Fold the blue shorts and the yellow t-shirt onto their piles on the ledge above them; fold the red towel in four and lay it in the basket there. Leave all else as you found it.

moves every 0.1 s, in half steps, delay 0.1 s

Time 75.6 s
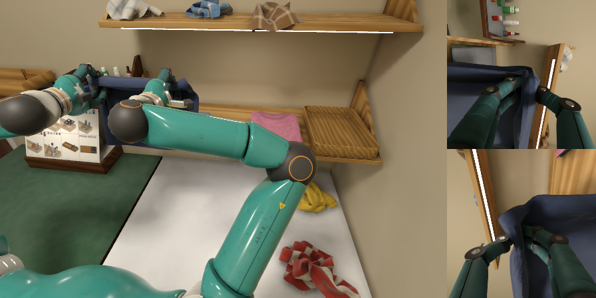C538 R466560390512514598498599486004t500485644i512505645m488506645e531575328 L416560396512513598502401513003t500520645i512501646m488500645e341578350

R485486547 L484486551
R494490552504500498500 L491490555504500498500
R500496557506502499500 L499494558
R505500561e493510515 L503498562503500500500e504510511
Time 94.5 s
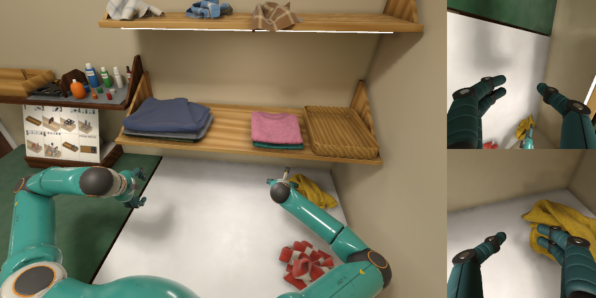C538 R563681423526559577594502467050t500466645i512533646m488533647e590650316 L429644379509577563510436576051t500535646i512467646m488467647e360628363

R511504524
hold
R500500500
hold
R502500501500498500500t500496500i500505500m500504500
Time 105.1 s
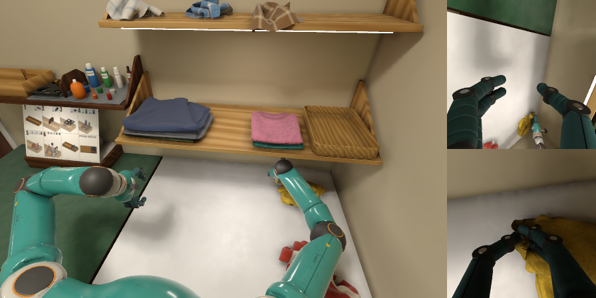C538 R562694446511577563598503479000t500492645i512502647m488510646e573652337 L429644379509577563510436576051t500535646i512467646m488467647e360628363

R445484479504488501500
R438484475504488498500
R433484471503488497500
R426484468503486497500
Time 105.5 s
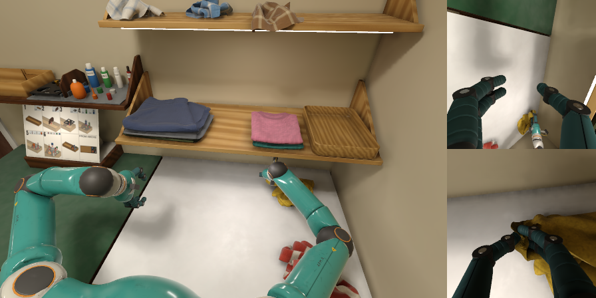C538 R550690442504575566599506487000t500492645i512502647m488510646e576652334 L429644379509577563510436576051t500535646i512467646m488467647e360628363

R424486464504486498500
R424486461504486498500
R425484456503486497500
R424482454503484497500
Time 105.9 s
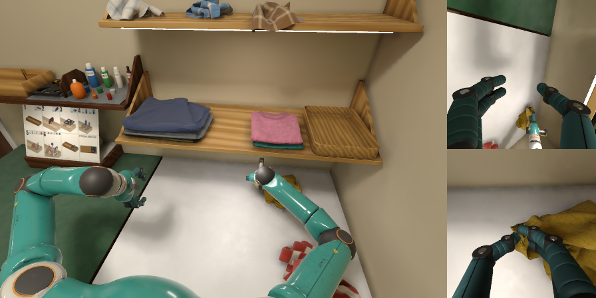C538 R533687433499573568600504498000t500492645i512502647m488510646e577652333 L429644379509577563510436576051t500535646i512467646m488467647e360628363

R428480452504484498500
R437478448503484497500
R443474446503486497500
R446468443501486498500
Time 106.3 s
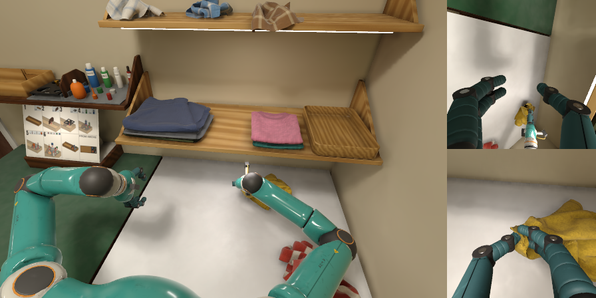C538 R518682422493571570600501509000t500492645i512502647m488510645e577652332 L429644379509577563510436576051t500535646i512467646m488467647e360628363

R450464438500486500500
R453458431499484502500
R453454425499486502500
R454450424500486500500t500514494i500487494m500492497
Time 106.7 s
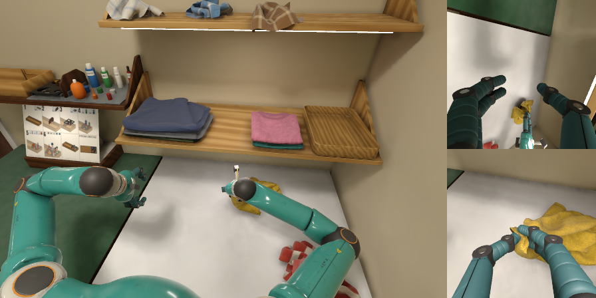C538 R507674408485571569598500520000t500492645i512502647m488510645e579649332 L429644379509577563510436576051t500535646i512467646m488467647e360628363

R460452429500486500500t500516492i500485492m500490496
R479470457t500519490i500482491m500488495
R493490486t500521488i500480489m500486493
Rt500520489i500481490m500487494
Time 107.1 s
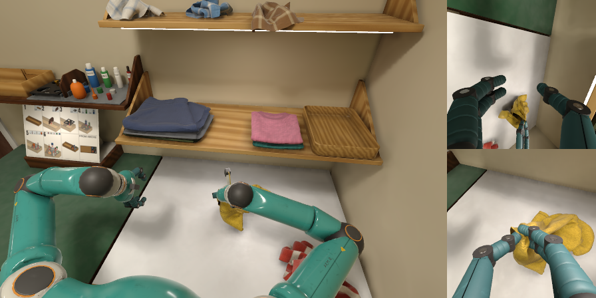C538 R499665394480571568596500528000t500493645i512502647m488510645e579644332 L429644379509577563510436576051t500535646i512467646m488467647e360628363

Rt500514493i500486493m500492497
R502500501500498500500t500512494i500488494m500494497
R496492492500496500500
R485468467500492500500m500493497
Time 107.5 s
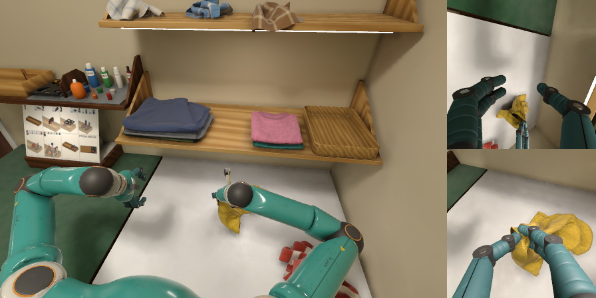C538 R499665394479571568596500529000t500492645i512502647m488510645e579644332 L429644379509577563510436576051t500535646i512467646m488467647e360628363

R478446448500488500500
R482438446502488501500
R488434454503490503500
R494430464506492502500
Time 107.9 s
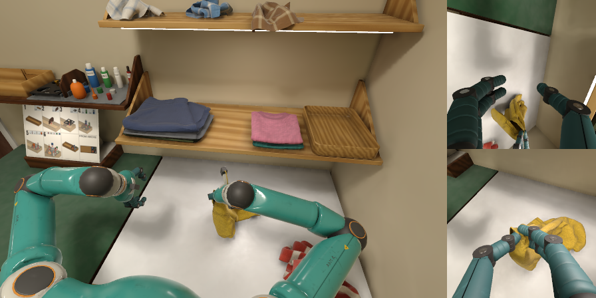C538 R495655384474570566593500536000t500493645i512502647m488510645e580638332 L429644379509577563510436576051t500535646i512467646m488467647e360628363

R497424469509494505500e509454489
R500418472511494506500
R502414473511494506500
R503412474509496505500i500487494
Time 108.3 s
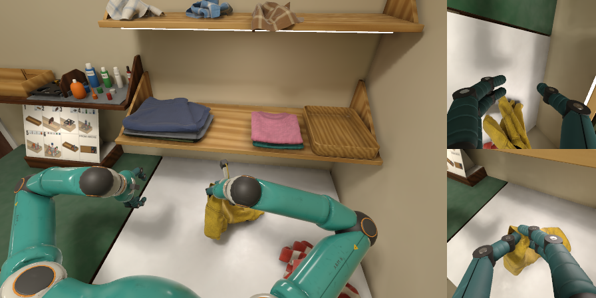C538 R494639377469565569591501541000t500493645i512502647m488510645e582629330 L429644379509577563510436576051t500535646i512467646m488467647e360628363

R504412480510496503500t500515492i500485492m500490496
R504412483512496504500t500518490i500483491m500488495
R503414484511496506500t500520488i500481489m500486494
R503418487509496505500t500523486i500479488m500485493
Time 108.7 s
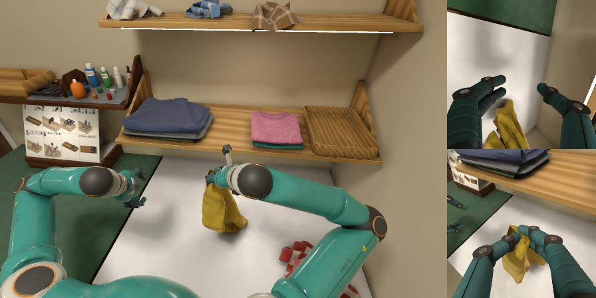C538 R495619372464558573590500544000t500493645i512502647m488510645e582620328 L429644379509577563510436576051t500535646i512467646m488467647e360628363

R503420490509496505500t500525484i500477486m500483491
R504424493509498505500
R505426494507500504500m500483492
R504428495507500504500
